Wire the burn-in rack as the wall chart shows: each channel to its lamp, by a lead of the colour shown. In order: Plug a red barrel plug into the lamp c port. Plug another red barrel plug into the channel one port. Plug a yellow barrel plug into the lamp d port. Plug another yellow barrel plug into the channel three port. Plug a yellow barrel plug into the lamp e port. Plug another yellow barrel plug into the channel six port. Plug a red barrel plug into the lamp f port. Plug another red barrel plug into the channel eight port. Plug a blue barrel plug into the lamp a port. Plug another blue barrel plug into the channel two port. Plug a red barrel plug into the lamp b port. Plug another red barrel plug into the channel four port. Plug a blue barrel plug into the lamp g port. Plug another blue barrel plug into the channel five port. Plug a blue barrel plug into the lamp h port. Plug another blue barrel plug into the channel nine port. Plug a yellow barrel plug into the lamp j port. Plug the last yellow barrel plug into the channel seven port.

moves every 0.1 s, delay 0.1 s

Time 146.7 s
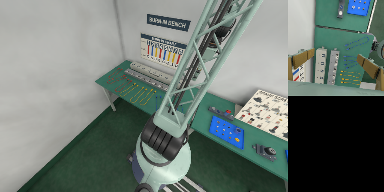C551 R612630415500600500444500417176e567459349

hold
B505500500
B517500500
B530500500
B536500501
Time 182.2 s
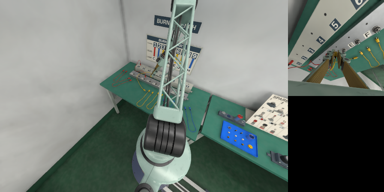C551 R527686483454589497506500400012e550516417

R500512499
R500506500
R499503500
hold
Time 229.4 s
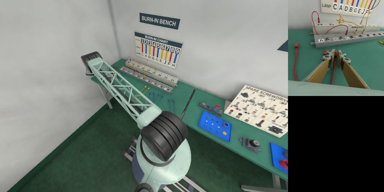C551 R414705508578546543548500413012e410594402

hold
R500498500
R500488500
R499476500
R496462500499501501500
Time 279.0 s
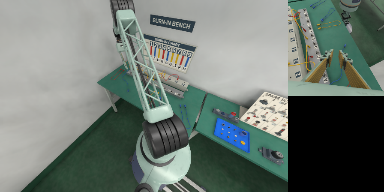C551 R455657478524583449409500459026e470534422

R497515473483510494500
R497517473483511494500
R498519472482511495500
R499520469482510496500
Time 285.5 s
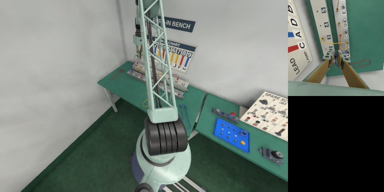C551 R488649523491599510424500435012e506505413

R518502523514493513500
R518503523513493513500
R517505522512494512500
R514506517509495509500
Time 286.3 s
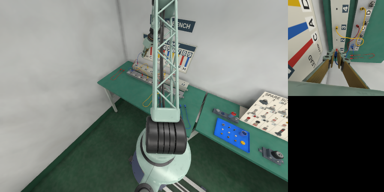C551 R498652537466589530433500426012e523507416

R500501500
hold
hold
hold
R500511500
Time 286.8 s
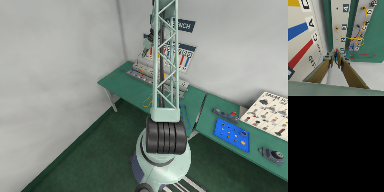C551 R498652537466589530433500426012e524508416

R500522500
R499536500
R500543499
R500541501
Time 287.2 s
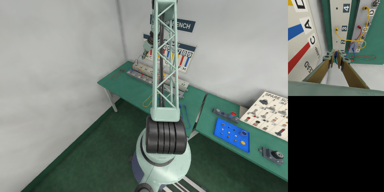C551 R498664537466589530433499425012e524515421

R500534500
R500523499
R500517499
R500511500
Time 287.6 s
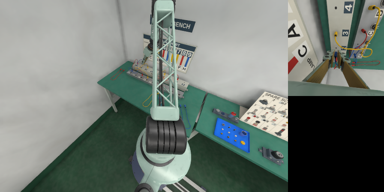C551 R498677536466589530433500425012e524522424

R500507500
hold
hold
hold
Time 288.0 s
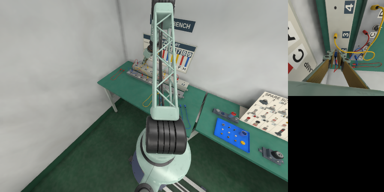C551 R498680536466589530433500426012e524523425

R500503500501500500500
R501505500502500500500
R501505500
R501504500501500500500
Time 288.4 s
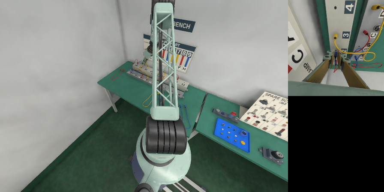C551 R498681536466589532433501426012e524524425

R500506499
R500508500
R500509500
R500511500
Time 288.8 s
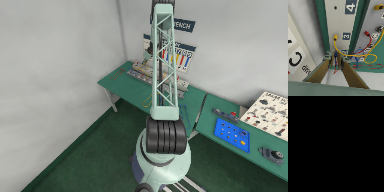C551 R499683537466588532433502425012e524525426

R500511500
R500510500
R500504500
R500499499
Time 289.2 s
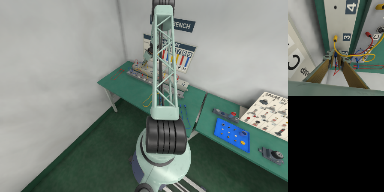C551 R499685537465588533433502425012e525526427

hold
hold
hold
hold
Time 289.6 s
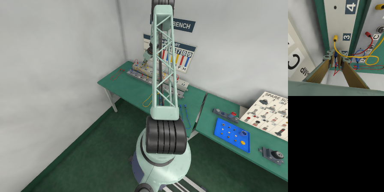C551 R498685536466588533433502426012e524526426

R501499499499500500513
hold
hold
hold
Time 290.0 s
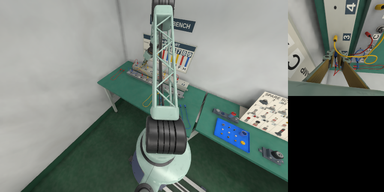C551 R499685536466588532433501426022e524526426

hold
hold
R500493500
R502482499
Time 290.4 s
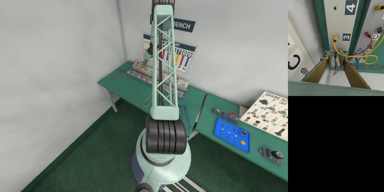C551 R499683536466588532433501426026e524525426

R504467496500499499500
R505455494499498499500
R503447493497496497500
R502446490494492494500
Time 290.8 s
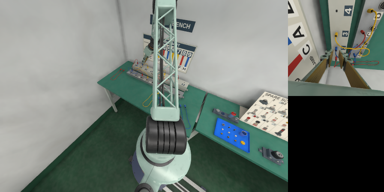C551 R500666534467589531435502424026e525513419

R498450489493488492500
R495458490492486490500
R491466491491485488500
R486473492492485488500
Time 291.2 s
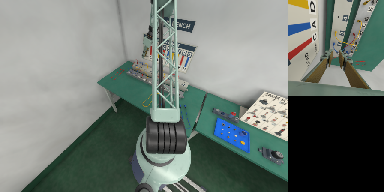C551 R498646529475595516452502412026e519505414

R482478494493485488500
R479483494494485487500
R475488495494485486500
R473491495495485486500
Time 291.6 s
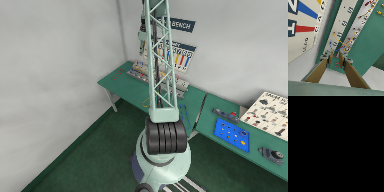C551 R488638526492600503476501403026e507507415

R472494496496486486500
R471496496498486486500
R470499496498485486500
R470501496499485486500
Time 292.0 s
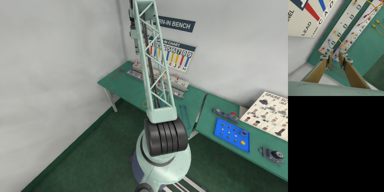C551 R477636525509600500495501400026e492511416

R471502498500485486500
R471502498501486486500
R470504500502486486500
R470506500502485486500
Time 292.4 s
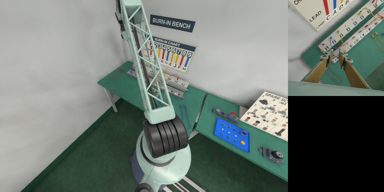C551 R465637524527596505517501401026e476515414

R470507501503485486500
R471507501504485487500
R471508502505485487500
R471509503506485487500
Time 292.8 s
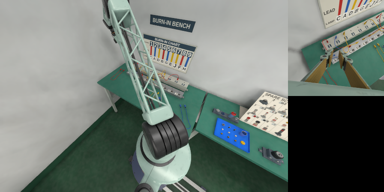C551 R451640525544588519541499409026e461519410

R471512504507485488500
R472514505508485489500
R474516505508485489500
R475518505509485489500
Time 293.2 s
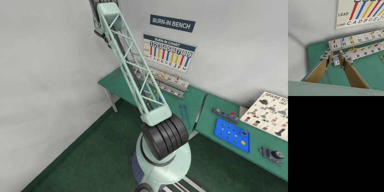C551 R441645526551578535557500418026e448522406

R477520505509485489500
R479523505510485490500
R482528506510485491500
R484532506510484492500
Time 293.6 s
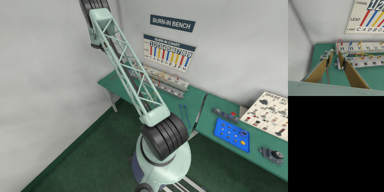C551 R432655529552564556573499432026e439528404

R485539508511484492500
R484546509511485493500
R485552508509487495500
R489555507507491497500
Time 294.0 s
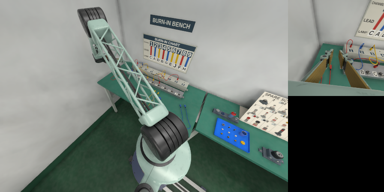C551 R425673532546550573585499448026e432542406

R494551505504494499500
R497541502
R501527500501498500500
R500517500
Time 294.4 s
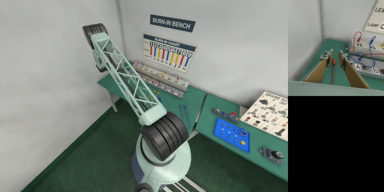C551 R424691534543546577588499452026e428557410

R501511500
hold
hold
hold
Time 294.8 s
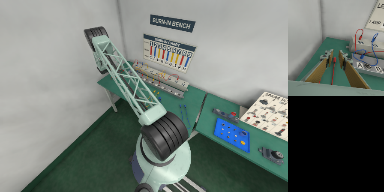C551 R424693534542546578588499452026e428559410

R500508500499500501500
R500516500
R500520501
R500519500500499500500
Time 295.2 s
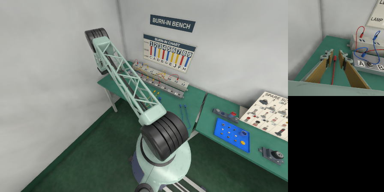C551 R424700534542548577588500452026e428564411

R499515500
R500511500
R500508500
R500505500
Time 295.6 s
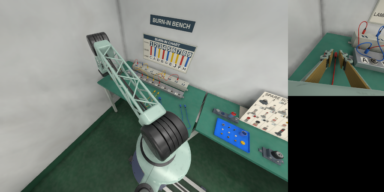C551 R424704534542547577588500453026e428568412

hold
hold
hold
R500500500500500500474
hold
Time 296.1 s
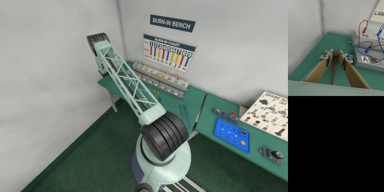C551 R424705534542548578588500453026e428568412

hold
hold
hold
hold
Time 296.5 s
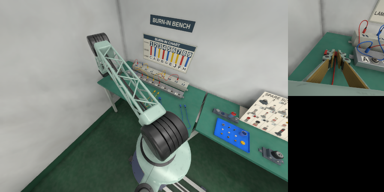C551 R424705534542548578588500453012e428568412

R500494500
R501483499
R502469497498501501500
R504458493495504503500
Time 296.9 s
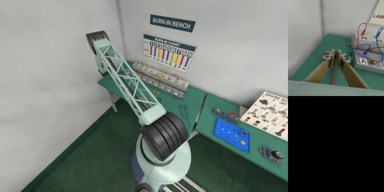C551 R424698533541548578588500453012e429561411

R506453490491507505500
R508455488487510506500
R510463488486511508500
R509471489486512509500
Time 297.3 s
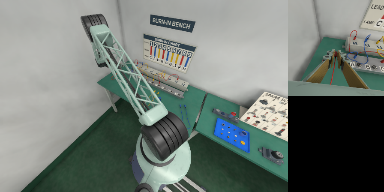C551 R427679528544562565583501444012e434540407

R509477490486511509500
R508480490486511510500
R510481490487511511500
R511483489487511512500
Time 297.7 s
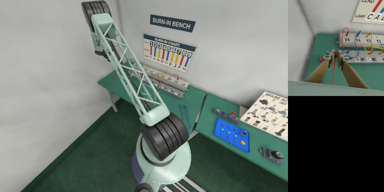C551 R431670524543578546573500431012e442530407

R513485489488510512500
R514486489488510512500
R515487488488510513500
R515489488488511514500
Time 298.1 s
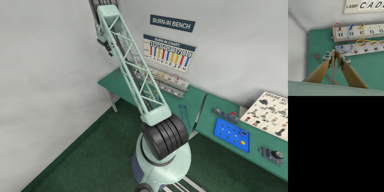C551 R438663518532591525560500420012e453522408

R517491488489511514500
R517491489490510514500
R518493489490510515500
R519494489491510515500
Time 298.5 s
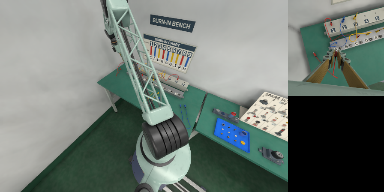C551 R445659514519598511549500413012e467516411

R519496490492510516500
R519496490492511516500
R520498491492510516500
R521499491493510516500
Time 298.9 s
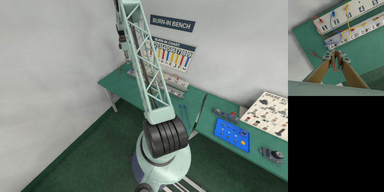C551 R454658509496600499533500406012e482511413

R521499492494510517500
R522501494495510517500
R523502495495510517500
R524504496496510517500
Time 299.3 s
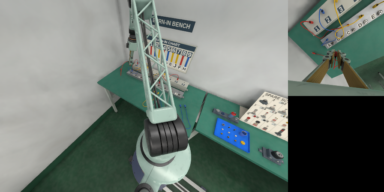C551 R464658506473596495518500402012e498509415

R529505500497510517500
R535507506498510516500
R535509511499508513500
R527509516499504507500
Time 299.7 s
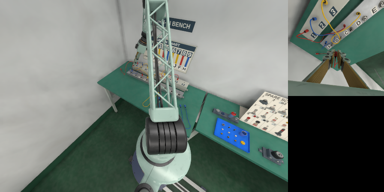C551 R476661508455589497507500400012e516512418

R517506516
R510504512500500500500
R505502506
hold
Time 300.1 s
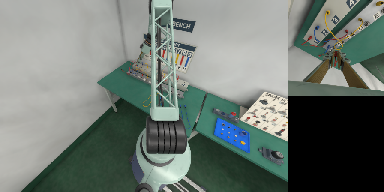C551 R481663513453588497506499400012e520517422

R500500500
hold
hold
hold
